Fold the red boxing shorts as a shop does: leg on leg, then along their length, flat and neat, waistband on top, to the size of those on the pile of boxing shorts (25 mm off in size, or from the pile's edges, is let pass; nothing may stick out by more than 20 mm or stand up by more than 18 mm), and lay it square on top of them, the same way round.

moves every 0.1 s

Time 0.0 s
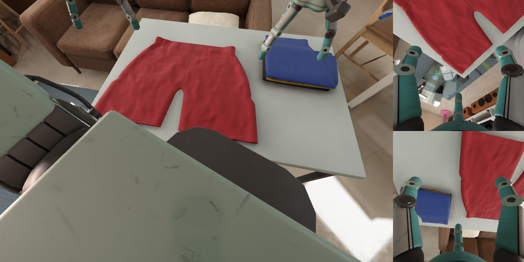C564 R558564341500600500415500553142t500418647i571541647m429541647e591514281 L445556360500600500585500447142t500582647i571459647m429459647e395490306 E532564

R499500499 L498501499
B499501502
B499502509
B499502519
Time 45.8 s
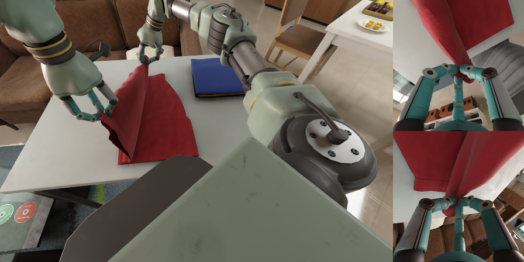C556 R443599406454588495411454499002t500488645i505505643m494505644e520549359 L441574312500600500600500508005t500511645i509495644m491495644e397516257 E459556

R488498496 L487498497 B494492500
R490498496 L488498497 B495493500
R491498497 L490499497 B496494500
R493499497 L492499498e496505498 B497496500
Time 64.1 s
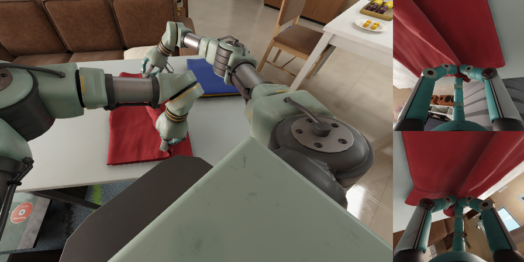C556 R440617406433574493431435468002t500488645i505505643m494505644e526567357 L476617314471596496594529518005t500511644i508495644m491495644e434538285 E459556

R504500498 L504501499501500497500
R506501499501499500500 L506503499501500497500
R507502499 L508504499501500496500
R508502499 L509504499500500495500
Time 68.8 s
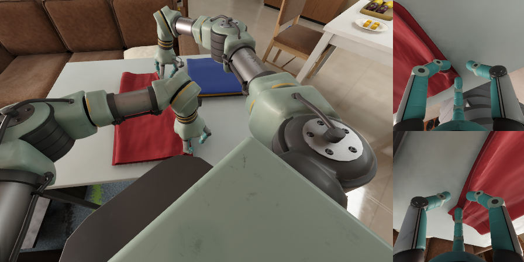C556 R462621408482598498409482463035t500474647i522513647m478513647e522554359 L499622318512599500598488518036t500526647i523487646m478487647e431556284 E459556

hold
hold
hold
R501497498 L500497499
R501496498 L500495499
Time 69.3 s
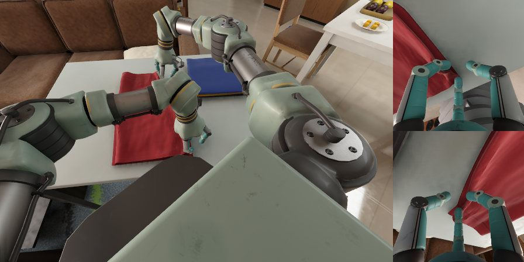C556 R462621407482598498409483463035t500474647i522513647m478513647e523554359 L499621318512599500598488518036t500526647i523487646m478487647e431556284 E459556

R501493498500499499500 L501491500
R501490498 L501487501500500501500
R501486497501499499500 L501482502
R502483497501499499500 L501478502500500502500
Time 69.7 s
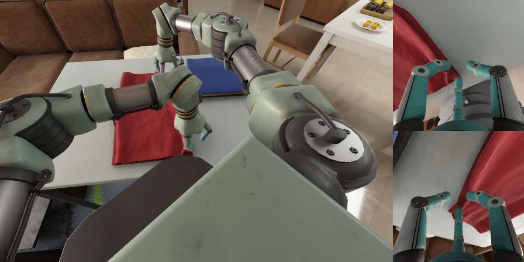C556 R462618407483599498409484462035t500474647i522513647m478513647e523553359 L499617319511599500598489518036t500526647i523487646m478487647e431553284 E459556

R503480497501499499500 L501475503
R503478497501498498500t500498500i501501500m498501500 L501474503500499502500t500502500i501499500m498499500
R503477496500498498500 L500476502500497502500
R503479495501496498500t500497500i503501500m497501500 L498479500500495502500t500503500i502499500m497499500
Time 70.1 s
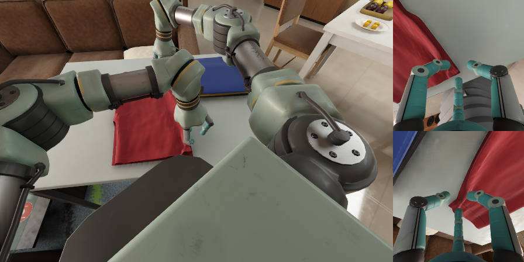C556 R463611407485599498410486460038t500473647i523514647m476514647e524549359 L499610321509600500598491520039t500527647i523486646m476486647e433547285 E459556

R502481494501492498500 L494481498500492502500i502499500e497492499
R502483494501487498500t500497500i503501500m498501500 L489481497500489502500t500503500i503498500m498499500
R502484493501483498500 L482481497499487502500t500502500i502499500
R501486491502480498500t500497500i503502500m497502500 L475482496499486502500t500503500i503498500m498498500
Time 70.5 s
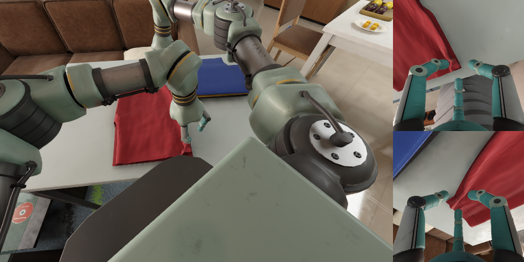C556 R464608406487599498416488447044t500470647i526515647m474515647e524546359 L495605320507600501595493532044t500530647i526485647m474485647e431545284 E459556

R501486488502479497500 L467483495499485502500i502499500
R501486487502478497500t500497500i503502500m497502500 L461483494499485502500t500503500i503498500m497498500
R501487485502478497500 L456484493499485502500i502499500
R500488484502477498500t500497500i502501500m498501500 L452485492499485502500t500503500i503499500m497498500
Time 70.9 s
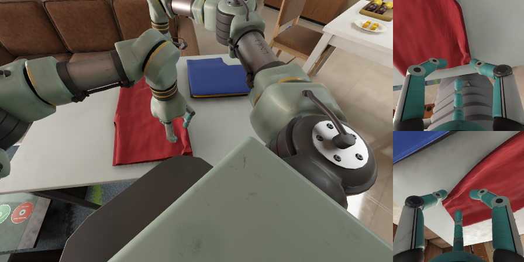C556 R464604402491600497431492428050t500467647i529517647m471517647e525542359 L482600319505600501588496547051t500533647i529483647m472483647e422541281 E459556

R500489483502477498500 L450488491499485502500i502499500
R499490482502477498500t500497500i502502500m497502500 L449489491499484502500t500503500i503499500m497499500
R499491481502478497500 L449490490499484502500i502499500
R499491481502478497500t500497500i503502500m497502500 L450492490499485502500t500503500i502498500m497499500
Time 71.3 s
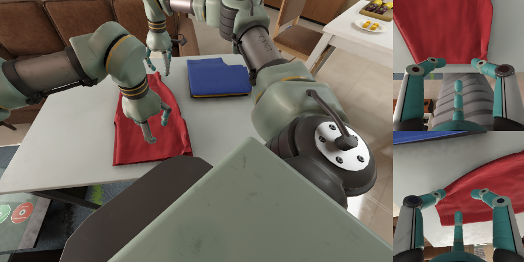C556 R464601397494600498452495412056t500464647i531518647m469518647e527539359 L466597316503600500578498562057t500537647i531482647m469482647e410538274 E459556

R499492481502478497500 L452493489499485503500e469498478
R499492481502477498500t500497500i503501500m498501500 L454494489499485503500t500503500i503498500m497498500
R498492481502477498500 L457495489499485502500i502499500
R498493481502477498500t500498500i502501500m498501500 L459495488500485501500t500502500i502499500
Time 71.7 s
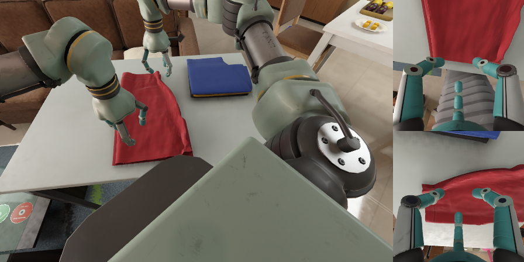C556 R464598391497600499476498403062t500461647i534519647m467519647e528536359 L451594313500600499566500575063t500539647i534480647m466481647e400536267 E459556

R498493481502478498500 L461496487500485500500
R498494482501478498500 L461497486500486500500
R499494483501478499500 L461497486500486500500
R499494483500477499500 L461497485500486500500i501500500
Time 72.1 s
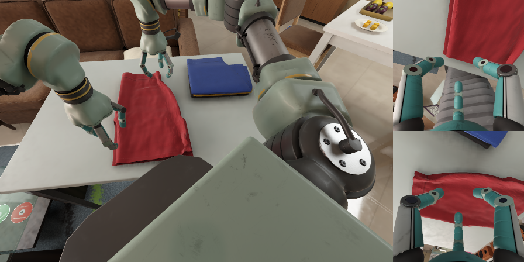C556 R464597386499600500502500400063t500460647i535520647m466520647e529534359 L438594309500600500553500585064t500540647i534480647m466480647e391536258 E459556

R499494483500477500500 L460497485500486501500
R499494483500477500500 L460497484500486501500
R499494483500477500500 L460497483500486500500
R499494483500477500500 L461497482500485500500
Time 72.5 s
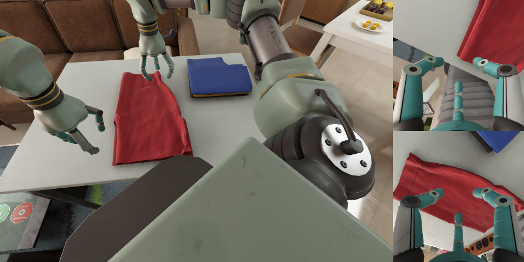C556 R463595381500600500528500404064t500460647i535520647m465520647e531532359 L425593304500600500539500592064t500540647i535480647m466480647e384536249 E459556

R498494483500477500500 L461497482500485500500
R498494483500477500500 L461497481500485500500
R498494483500477500500 L460497481500486500500
R498495483500477500500 L460497480500486500500e484505470
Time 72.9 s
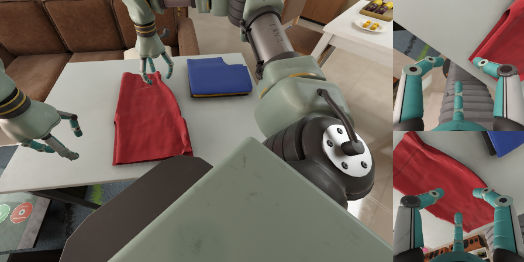C556 R463594376500600500552500415064t500460647i535520647m465520647e531530359 L412593298501600500523500597064t500540647i535480647m466480647e377536239 E459556

R498495482500477500500 L460498479500486501500
R498495482500478500500 L461498479500486501500
R498495482500478500500 L461498478500486501500
R498496483500478500500 L462498478500486500500
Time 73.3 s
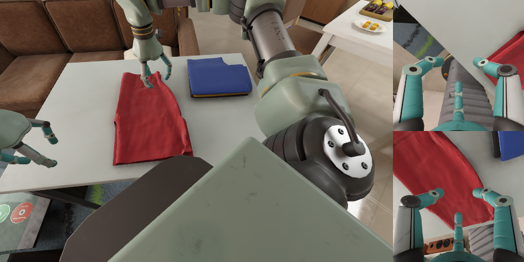C556 R462593370500600500572500430064t500460647i535520647m465520647e532529359 L399593292500600500507500600064t500540647i535480647m466480647e373538228 E459556

R498497484500479500500 L464498479500487500500
R498497485500480500500 L466498480500488500500
R499497486500482500500 L469498481500489500500
R499497487500484500500 L472498482500489500500
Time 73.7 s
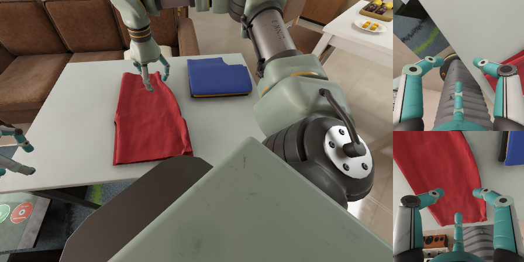C556 R461592366500600500586500448064t500460647i535520647m465520647e532528358 L388592285500600500493500600064t500540647i535480647m466480647e370538218 E459556

R499498488500486500500 L475499484500490500500
R499498489500487500500 L478499485500492501500
R499499491500489500500 L481499487500493501500
R499498492500490500500 L484498489500494501500
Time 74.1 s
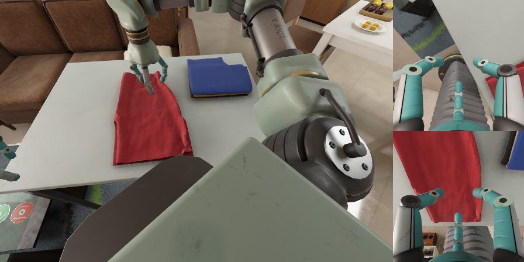C556 R461592363500600500592500461064t500460647i535520647m465520647e531527358 L380592281500600500484500599064t500540647i535480647m466480647e368538212 E459556

R500499493500492500500 L487498491500495500500
R500499494500494500500 L490498493500496500500
R501499496500496500500 L493499494
R500499497500497500500 L496499496
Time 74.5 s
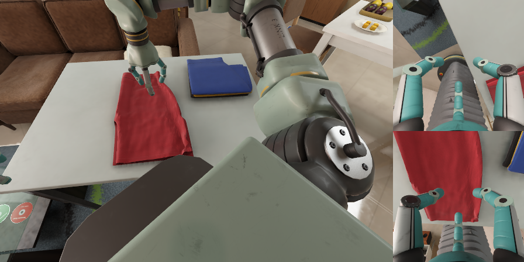C556 R460592361500600500595500468064t500460647i535520647m465520647e531527358 L377592279500600500480500598064t500540647i535480647m466480647e368538209 E459556

L498499498500499500500
hold
hold
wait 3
R502499500 L502499500
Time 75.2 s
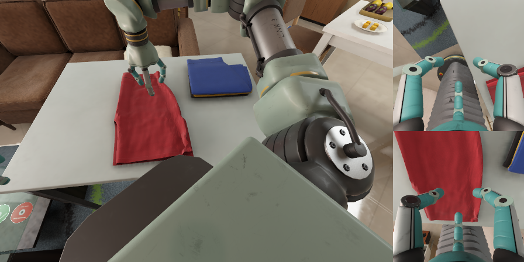C556 R460592361500600500595500469064t500460647i535520647m465520647e531527358 L376592278500600500479500598064t500540647i535480647m466480647e368538209 E459556

hold
hold
R501499500
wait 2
B500501497
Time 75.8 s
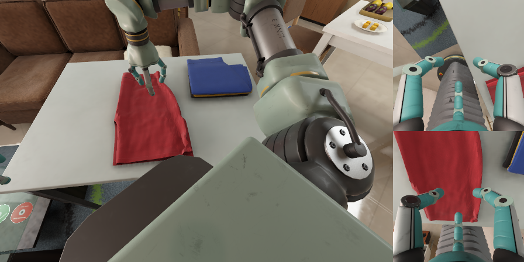C556 R461592361500600500595500469064t500460647i535520647m465520647e531527358 L377592279500600500479500598064t500540647i535480647m466480647e368538209 E459556

B502505488
L501498499 B504511475
B506517461
B508522449
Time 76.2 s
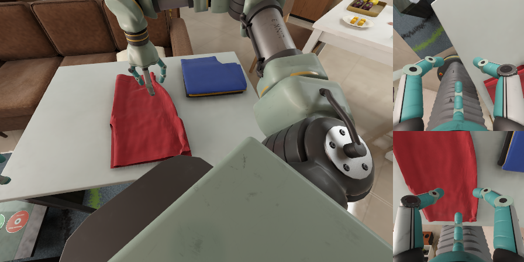C556 R460592361500600500595500469064t500460647i535520647m465520647e530527358 L376592279500600500479500598064t500540647i535480647m466480647e367538209 E459556

B510526440
B511529432
B512531426
B513533422
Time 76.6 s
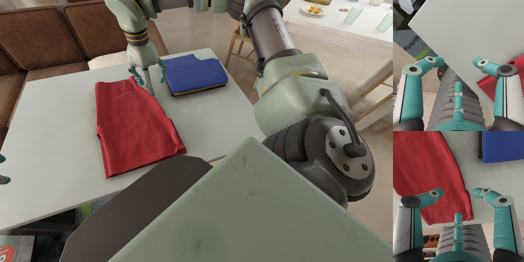C556 R460592361500600500595500469064t500460647i535520647m465520647e531527358 L377592279500600500479500598064t500540647i535480647m466480647e368538209 E459556

B513533421
B512532423
B512531428
B511528434
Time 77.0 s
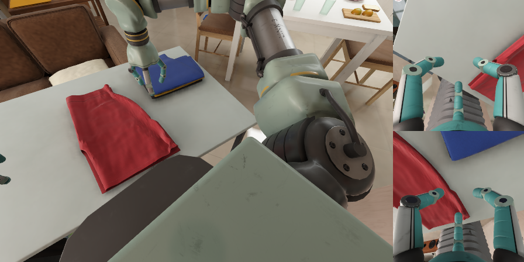C556 R461592361500600500595500469064t500460647i535520647m465520647e531527358 L377592279500600500479500598064t500540647i535480647m466480647e368538209 E459556

B509524443
B507519454
B505515466
B503509479
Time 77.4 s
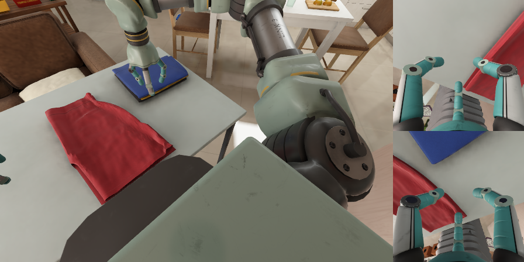C556 R461592361500600500595500469064t500460647i535520647m465520647e531527358 L377592279500600500479500598064t500540647i535480647m466480647e368538209 E459556

hold
hold
hold
hold
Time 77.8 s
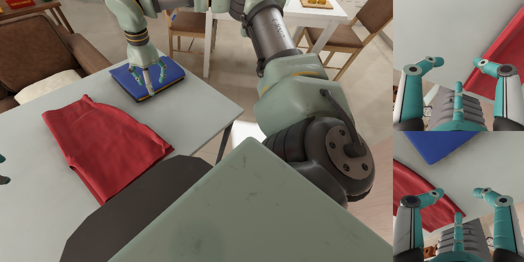C556 R461592361500600500595500469064t500460647i535520647m465520647e531527358 L377592279500600500479500598064t500540647i535480647m466480647e368538209 E459556

hold
hold
E505500
E524497
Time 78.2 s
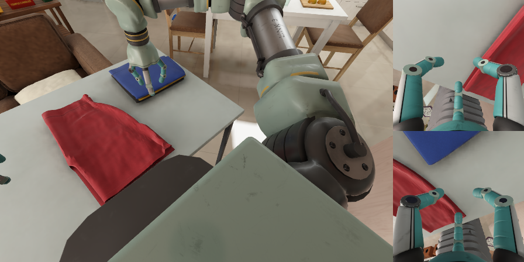C556 R461592361500600500595500469064t500460647i535520647m465520647e531527358 L377592279500600500479500598064t500540647i535480647m466480647e368538209 E459556

E555493
E587488
E605485
E603486
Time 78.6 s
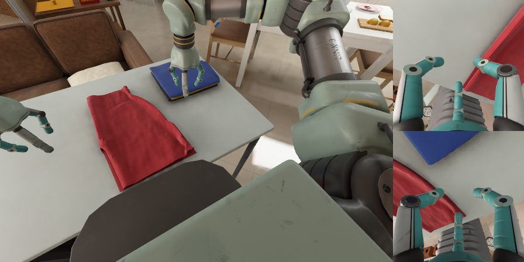C554 R500593367500600500582500443064t500460647i535520647m465520647e566528343 L396593312500600500508500600064t500540647i535480647m466480647e367539247 E475554

E580489
hold
hold
hold
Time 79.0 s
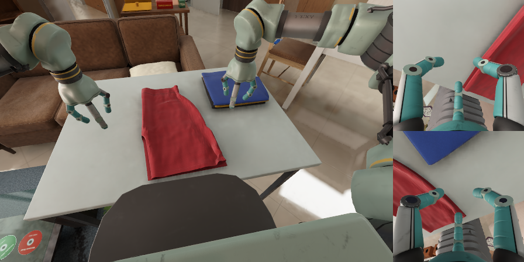C552 R536594361500600500564500423064t500460647i535520647m465520647e594528321 L422594336500600500534500594064t500540647i535480647m466480647e377539282 E491552

hold
hold
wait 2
R500499497t500502499i497499499m503498499
R499499494t500505499i494496499m506496499
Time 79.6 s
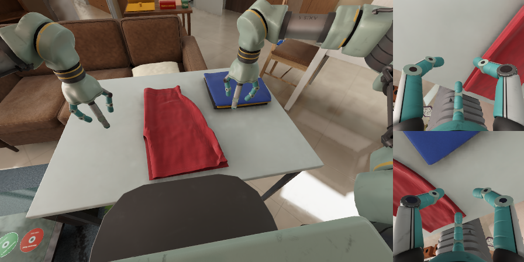C552 R537594361500600500563500422061t500461647i533519647m467519647e595528320 L422594337500600500535500594064t500540647i535480647m466480647e377539283 E491552

R497499489t500505500i495497500m505497500
R495500484t500504500i496498500m504498500
R493502478t500504500i496498500m504498500
R491504474t500505500i496498500m504498500
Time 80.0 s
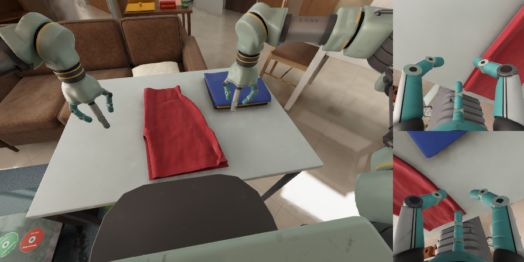C552 R536594356500600500563500422049t500466646i528516647m472516647e596528320 L422594337500600500535500594064t500540647i535480647m466480647e377539283 E491552

R490505471i496497500m504498500
R489506470t500504500i496498500m504498500
R489508470500499500500t500504500i496497500m504498500
R489509470t500505500i496498500m504497500
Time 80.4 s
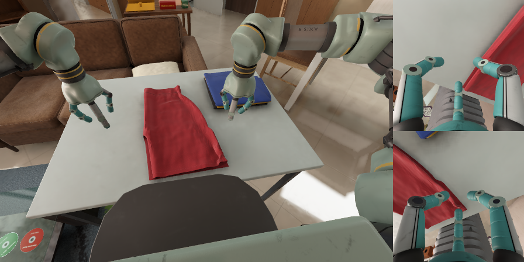C552 R532597346500600500563500423039t500472646i524513647m476514647e597530320 L422594337500600500535500594064t500540647i535480647m466480647e377539283 E491552

R490511471t500504500i496498500m504497500
R490511472t500504500i496498500m504497500
R490512473t500504500i496498500m504498500
R490513474t500504500i496497500m504498500
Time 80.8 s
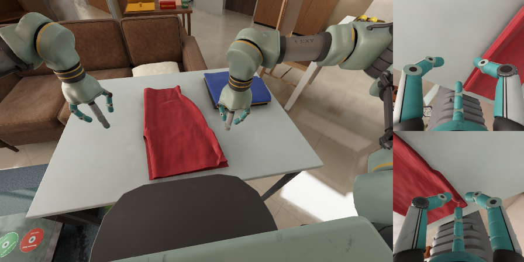C552 R529601338500600500564500423028t500477646i519511647m481511647e597532321 L422594337500600500535500594064t500540647i535480647m466480647e377539283 E491552

R490514474t500504500i496497500m504498500
R490514475t500504500i496497500m504498500
R490514475t500504500i496498500m504498500
R491515476500499500500t500501500i498499499m502499499
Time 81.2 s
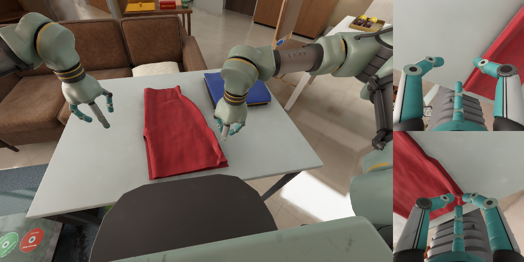C552 R526606330500600500564500423018t500482646i515508647m485509647e595535322 L422594337500600500535500594064t500540647i535480647m466480647e377539283 E491552

R491516477t500504498i494497497m506497497
R491518478t500501499i498499499m502499499
R491520479t500504499i495497498m505497498
R492521481
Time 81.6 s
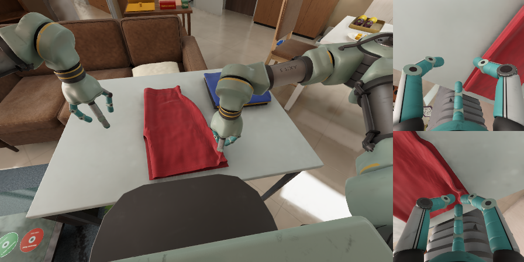C552 R523612323500600500564500424010t500485645i511506645m489506645e592540324 L422594337500600500535500594064t500540647i535480647m466480647e377539283 E491552

R493519484
R494517487t500499501i504502502m496502502
R496512490
R497509493
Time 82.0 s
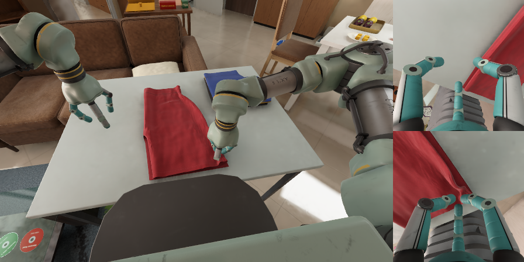C552 R521618319500600500564500423013t500485646i513507646m487507646e589544326 L422594337500600500535500594064t500540647i535480647m466480647e377539283 E491552

R499508496t500499501
R500510498
R500512499
R500513499
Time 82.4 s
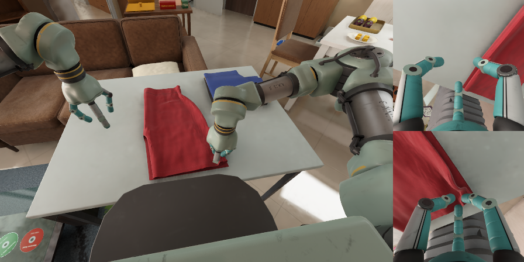C552 R520622318500600500564500424015t500484647i514507646m486508646e588547326 L422594337500600500535500594064t500540647i535480647m466480647e377539283 E491552

R501512499
R501510499
R501508499
R500507499
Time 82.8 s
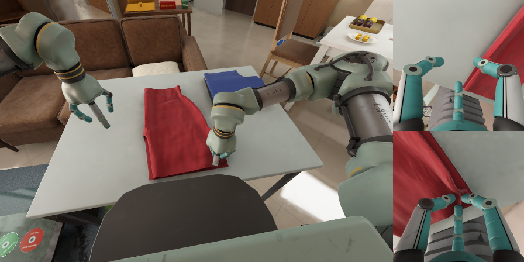C552 R520625318500600500564500424015t500484647i514507646m486508646e588549327 L422594337500600500535500594064t500540647i535480647m466480647e377539283 E491552

R500505499
R500503499t500498500i503502501m498502501
hold
Rt500497500i503503501m498502501
R501500499i503503500m497501500
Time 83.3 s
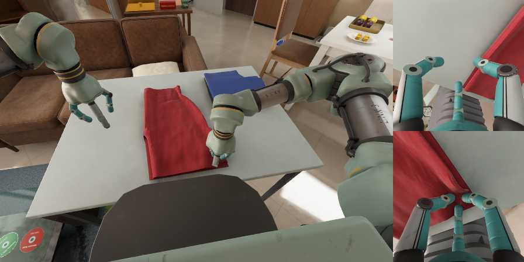C552 R520627318500600500564500424018t500482646i515508646m486509647e588550327 L422594337500600500535500594064t500540647i535480647m466480647e377539283 E491552

Rt500495500i505504500m495503500
Ri505504500m495503500
Rt500496500i505504501m495503500
Rt500497500
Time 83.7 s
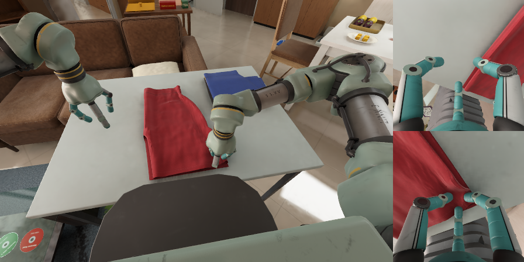C552 R520627318500600500564500424027t500478646i519511646m481511646e588550327 L422594337500600500535500594064t500540647i535480647m466480647e377539283 E491552

Rt500495500i506504501m495503500
Ri505504501m495503501
Rt500493501i507505501m493504501
hold
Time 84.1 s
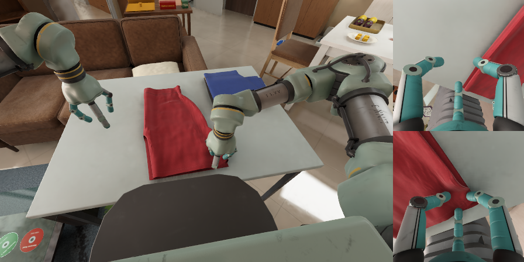C552 R520627318500600500564500424037t500473646i523514646m477513646e588551327 L422594337500600500535500594064t500540647i535480647m466480647e377539283 E491552

Rt500493501i507504501m492504501
hold
Rt500493500i507504500m492504501
hold
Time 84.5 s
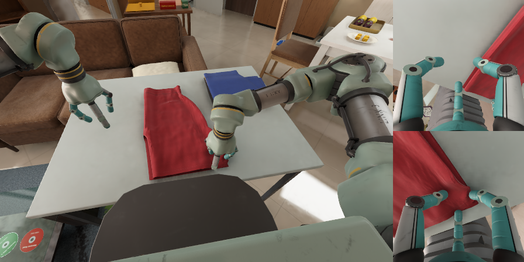C552 R520627318500600500564500424049t500467647i528517647m472516646e588550327 L422594337500600500535500594064t500540647i535480647m466480647e377539283 E491552

hold
Rt500503499i497498499m502499499
Rt500507499i492495499m507496499
hold
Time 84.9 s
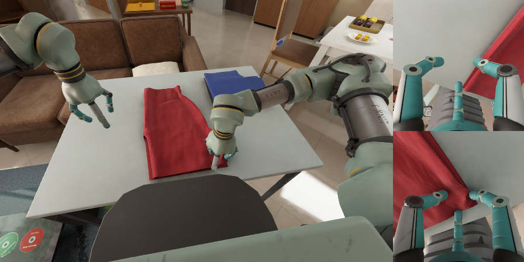C552 R520627318500600500564500424045t500469646i526515646m474515646e588551327 L422594337500600500535500594064t500540647i535480647m466480647e377539283 E491552

Ri494496499
Rt500503499i496497499m504498499
Rt500502500i498499500m502499500
Ri500500501m501500500
Rm500501501
R500500499m499501501
R500502499
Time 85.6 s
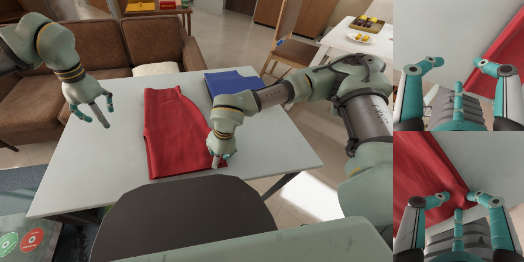C552 R520627318500600500564500424037t500473646i523513646m477513646e588551327 L422594337500600500535500594064t500540647i535480647m466480647e377539283 E491552

hold
R501502499
Rt500499501i501500500
R502502499t500497501i503502500m497502501
Rt500493501i506504500m493504501
R503502499t500492501i507504501m492504501
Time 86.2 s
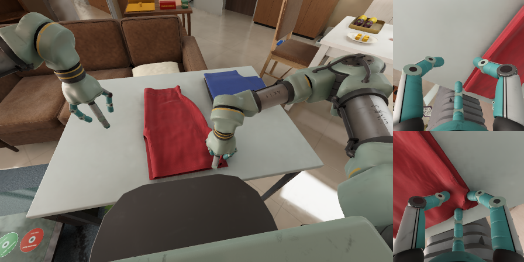C552 R520627318500600500564500424040t500472646i525515646m477513646e588551327 L422594337500600500535500594064t500540647i535480647m466480647e377539283 E491552

R503502499t500491500i507504500m490506501
R503502499t500491500m489507501
R503502499t500489501i504502500m488508502
R503501498t500490501m488509502
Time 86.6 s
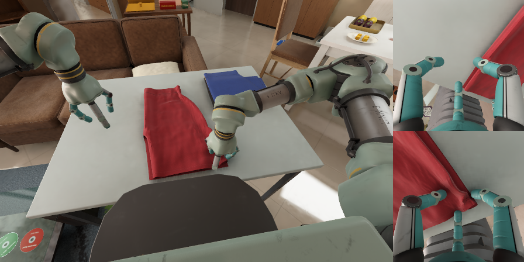C552 R521627319500600500564500423054t500464646i532518646m471515645e589551326 L422594337500600500535500594064t500540647i535480647m466480647e377539283 E491552

R503501498t500489501i504502500m486510502
R503501498m486511502
Rt500492501m487510502
Rt500495501m490508501
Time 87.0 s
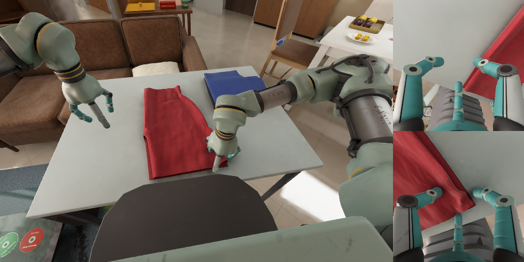C552 R522627318500600500564500423072t500456646i535520646m459524647e589551326 L422594337500600500535500594064t500540647i535480647m466480647e377539283 E491552

R501500499t500501500i496498499m505497499
R501497499t500505500i493496499m512492499
R501491500t500503500i501500500m501498500
R501484500m503498500
